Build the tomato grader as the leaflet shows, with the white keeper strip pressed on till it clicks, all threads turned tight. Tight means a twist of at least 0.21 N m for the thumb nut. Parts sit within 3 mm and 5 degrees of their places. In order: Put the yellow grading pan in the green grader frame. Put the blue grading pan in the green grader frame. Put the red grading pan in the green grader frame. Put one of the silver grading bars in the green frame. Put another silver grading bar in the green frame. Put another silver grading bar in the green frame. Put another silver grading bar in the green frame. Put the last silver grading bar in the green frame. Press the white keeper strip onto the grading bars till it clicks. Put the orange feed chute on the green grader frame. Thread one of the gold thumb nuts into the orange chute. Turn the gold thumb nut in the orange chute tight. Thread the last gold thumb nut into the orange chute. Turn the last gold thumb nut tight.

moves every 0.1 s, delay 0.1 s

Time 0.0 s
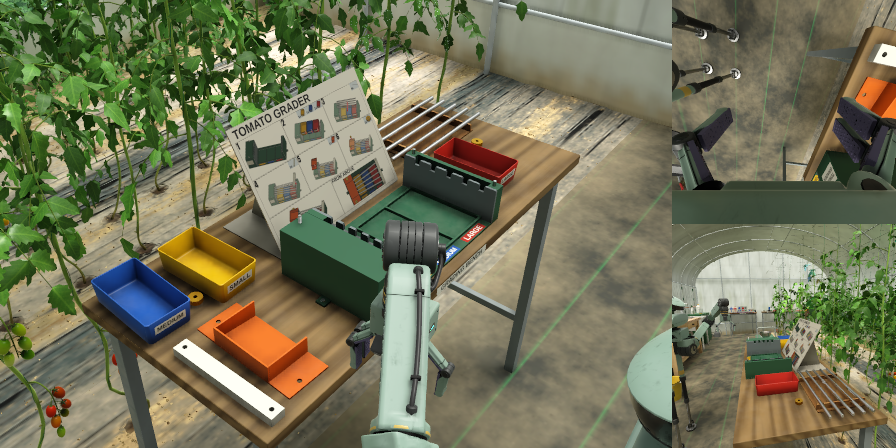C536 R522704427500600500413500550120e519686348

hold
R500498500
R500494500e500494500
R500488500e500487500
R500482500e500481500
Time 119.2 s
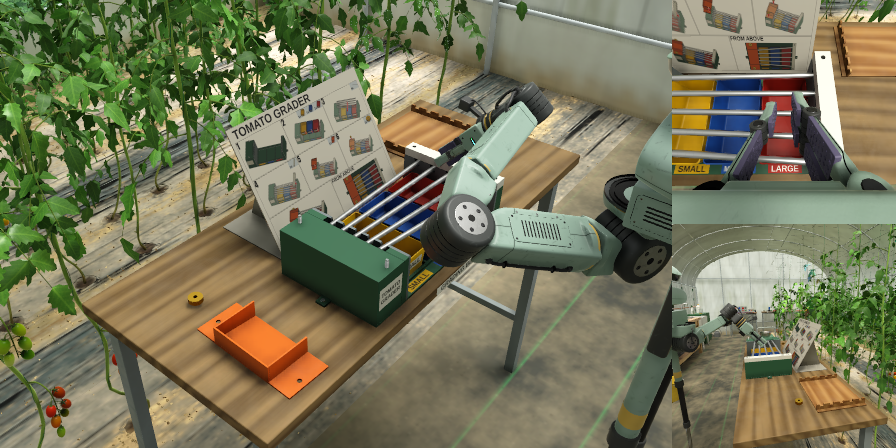C536 R558698575448573545565499576018e547670473

R465502457
R466502457
R466503457500500500500
R465503456
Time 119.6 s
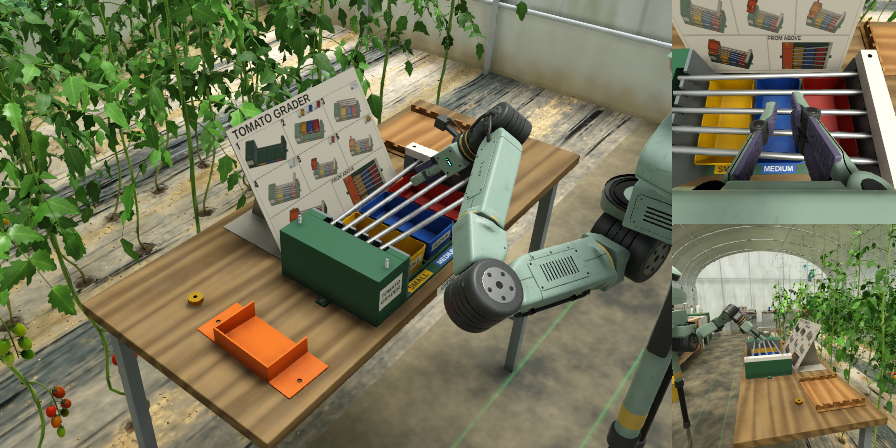C536 R543699557448572546566499576018e555683448

R465502457501501501500
R466502457
R466502457500500501500
R466502457
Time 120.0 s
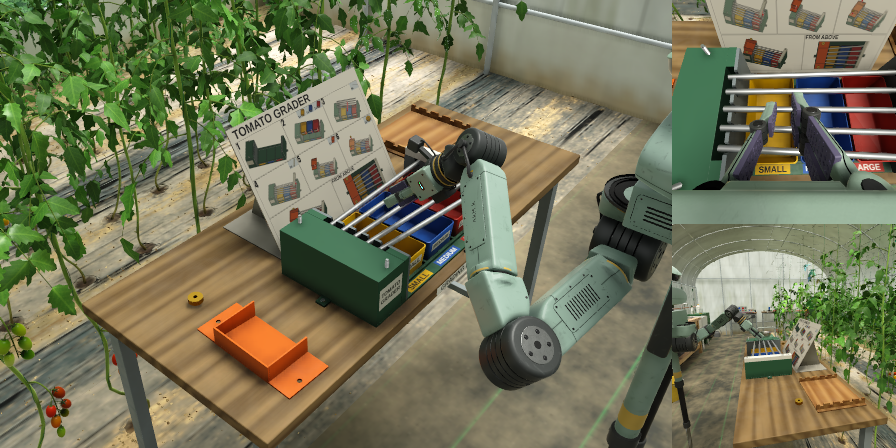C536 R528700539448571547567499575018e568697432

R465502456500500501500
R465502456
R465503456
R466503457500500501500
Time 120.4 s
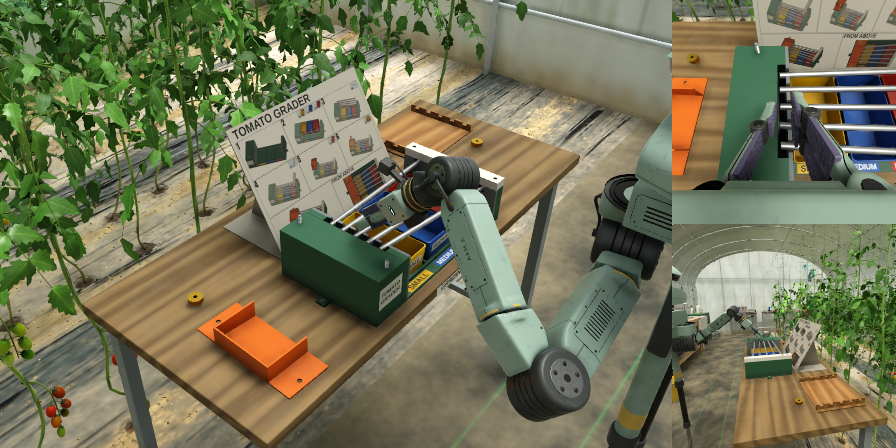C536 R513701520448571548567499574018e578706424

R466502457
R466502457500500501500
R466502457
R466502458500500501500
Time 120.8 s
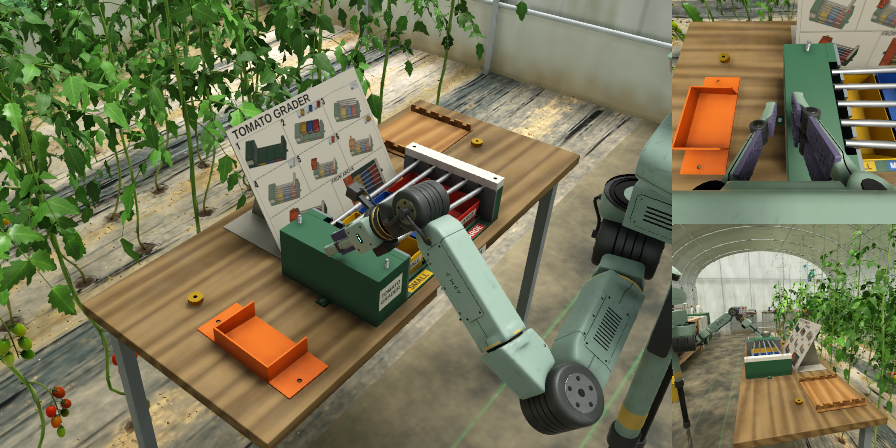C536 R498702502448570549567499574018e583711421

R466502457500500501500
R466502456
R465502457500500501500
R465503458
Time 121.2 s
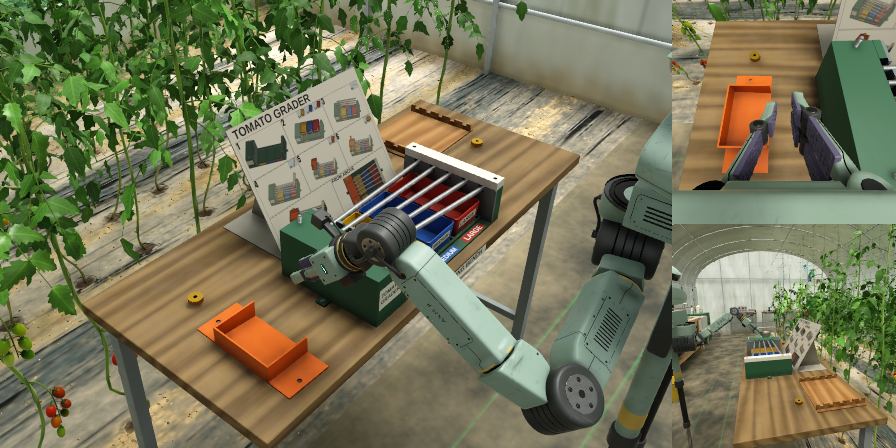C536 R483703483448570549568499573018e583711421

R465507458
R466513461
R467523467500499501500
R472530478
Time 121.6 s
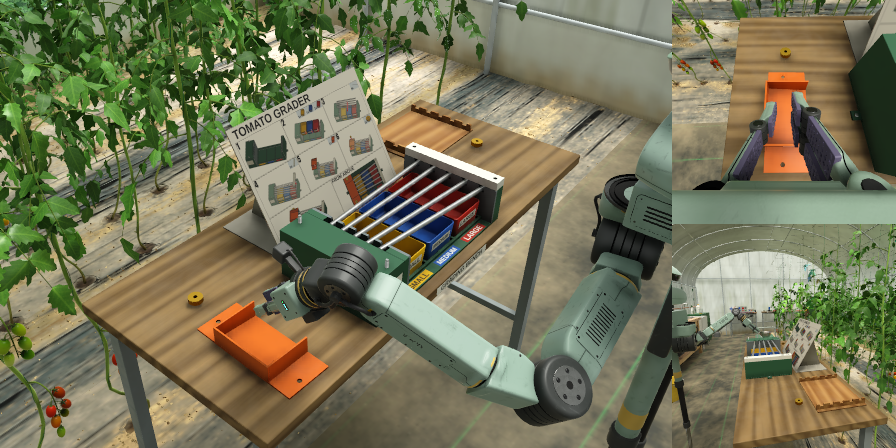C536 R468707466448569550568499573018e579709423

R482529489500500501500
R491522497
R497511501
R499504501
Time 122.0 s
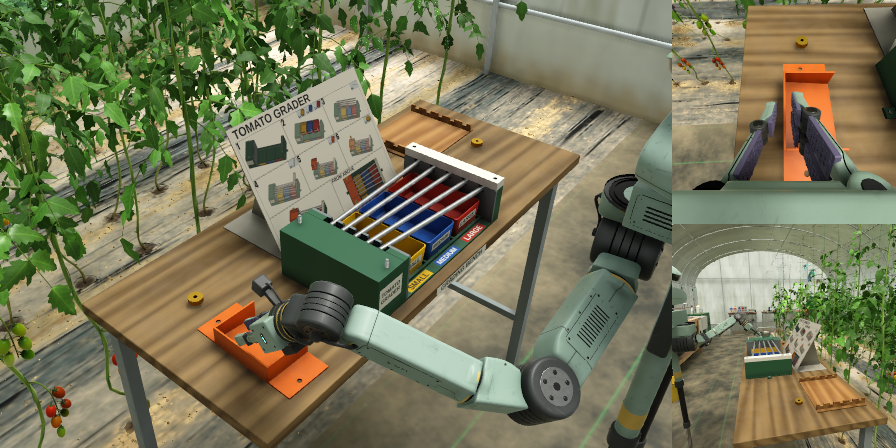C536 R462718462447568550569499573018e576713426

hold
hold
R497507504
R494514507500499500500
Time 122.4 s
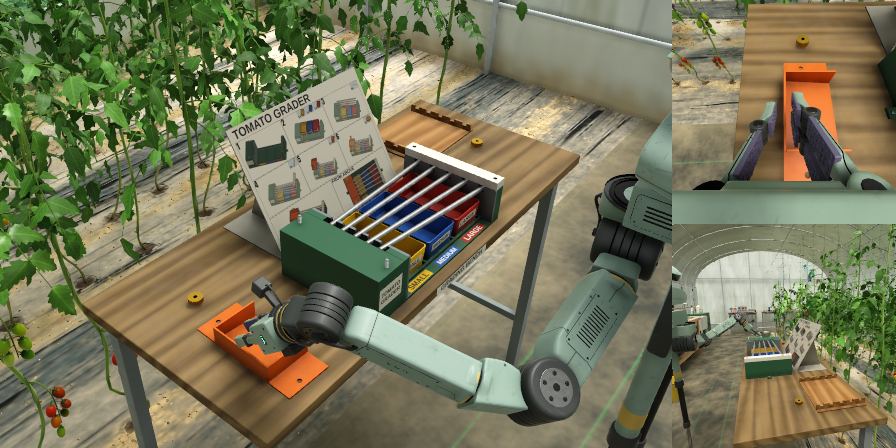C536 R461719462447569550568500573018e576713426

R491520509
R491520509e494512508
R492518508
R493514506
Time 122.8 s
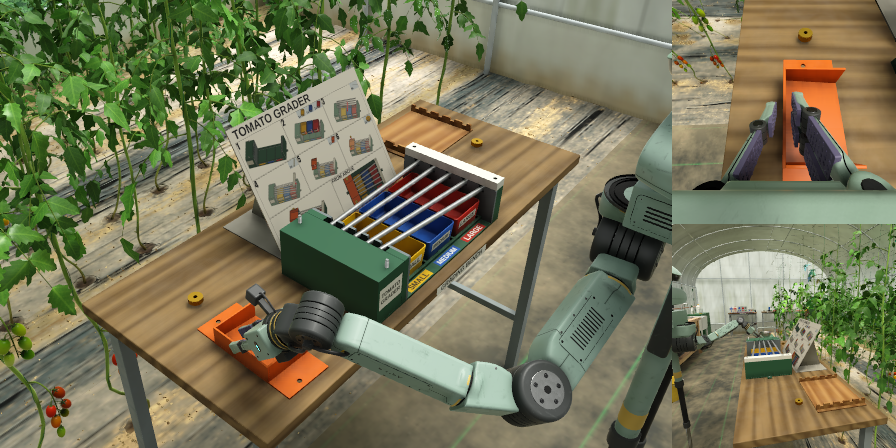C536 R458727466447569550568500573018e575717429

R495511505
R497508504
R498504502
hold
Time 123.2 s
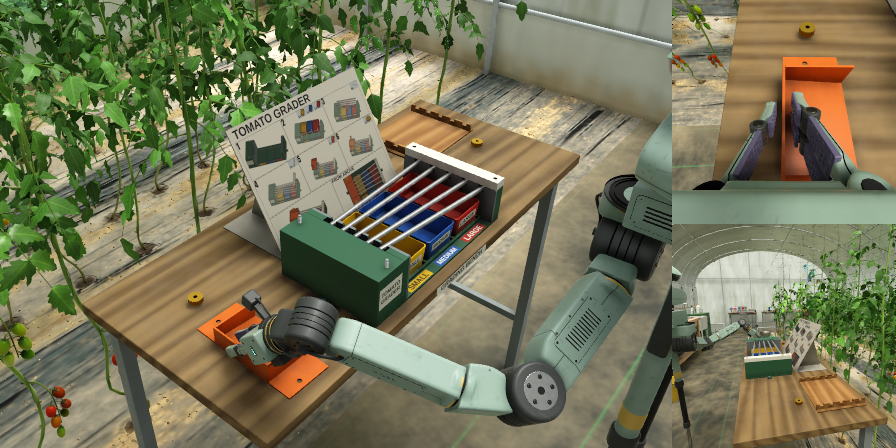C536 R456731468447569549568500574018e574719430

hold
R500500499500500500482
hold
hold
hold
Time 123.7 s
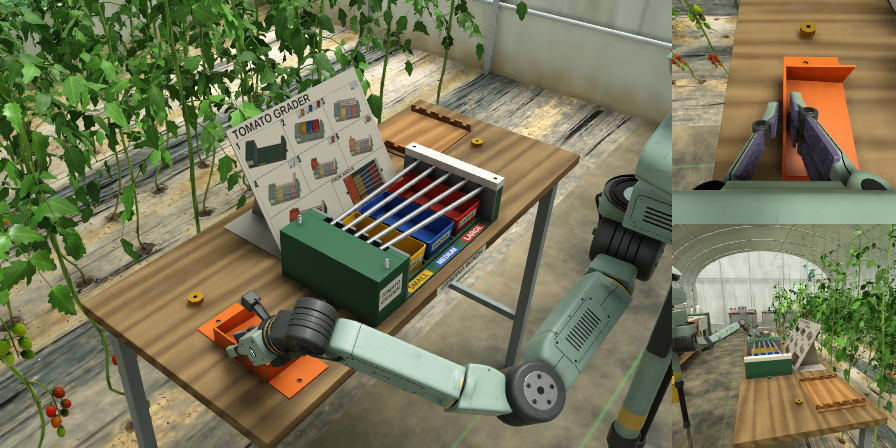C536 R456731468447569549568500574010e573720431

hold
hold
hold
hold
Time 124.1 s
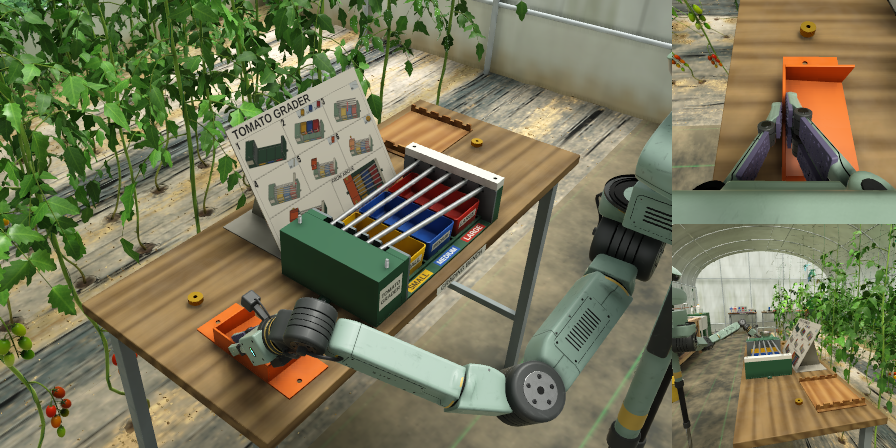C536 R456731468447569549568500574004e573719431

hold
hold
R500488501
R502475502
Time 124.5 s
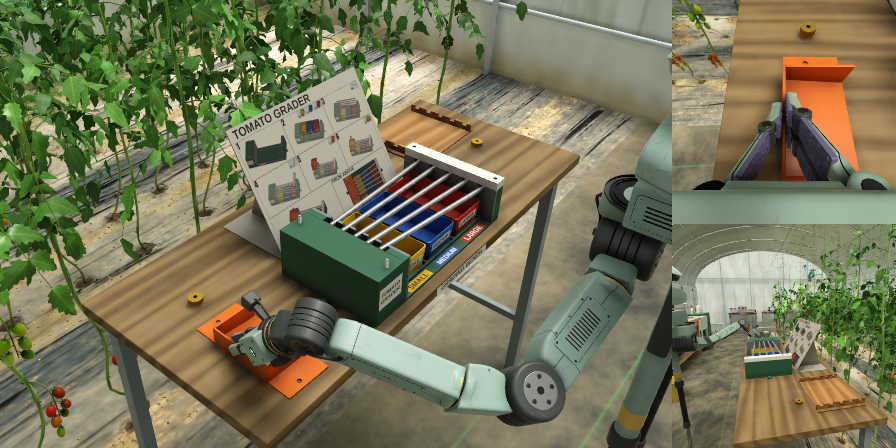C536 R456731468447569549568500574003e573719431

R508462505
R515458509
R523459515500499500500
R529464520
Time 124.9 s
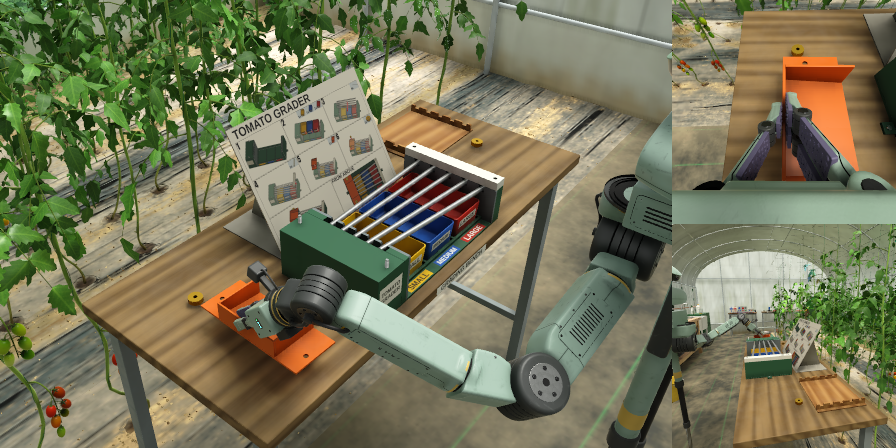C536 R460715470446569549567500574003e573713429

R534470523501499500500
R537474525
R538477526
R539478527500500499500
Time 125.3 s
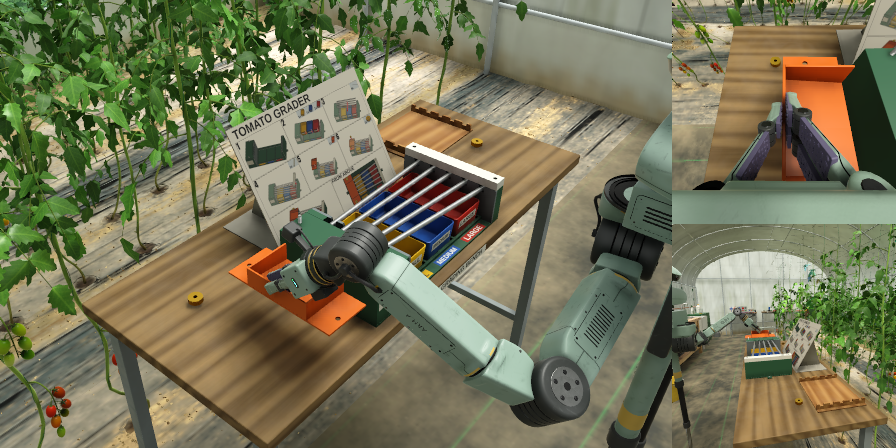C536 R475703480445568548566500575003e579710424

R538479526500499499500
R538480526
R536482526
R533486525
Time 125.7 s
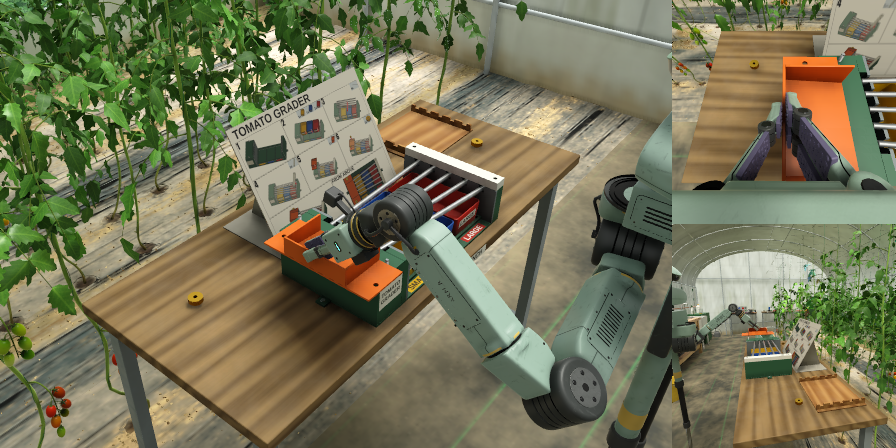C536 R491694491444569547565501576003e583707420

R523493521
R513500517
R505502510
hold
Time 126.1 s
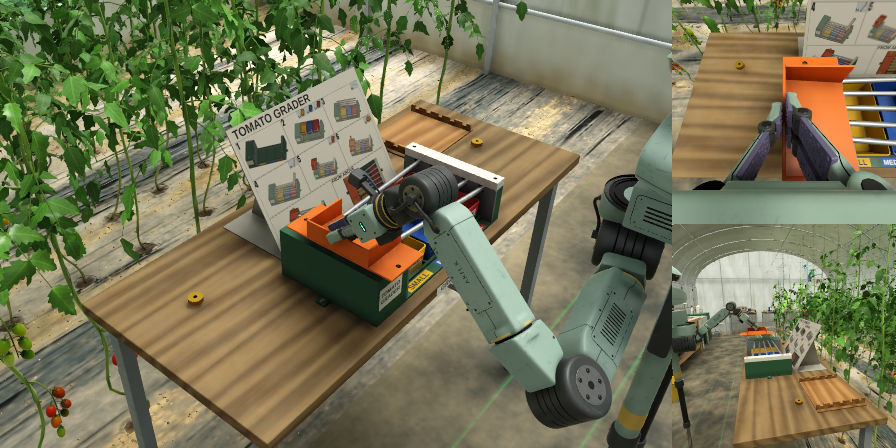C536 R500692499445569547565500576003e584705419

hold
R500500499
R500500500500499500500
R500500500e499503501
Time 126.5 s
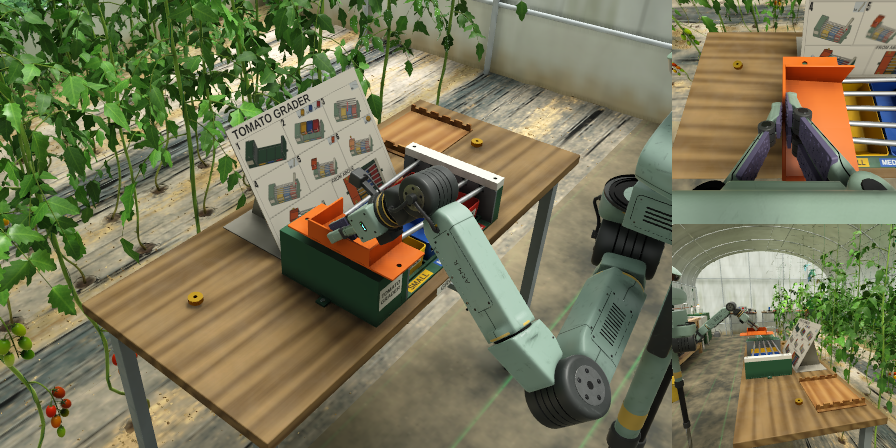C536 R500692499445569547565500576003e584705419

hold
hold
R497500508
R493500516501500499500
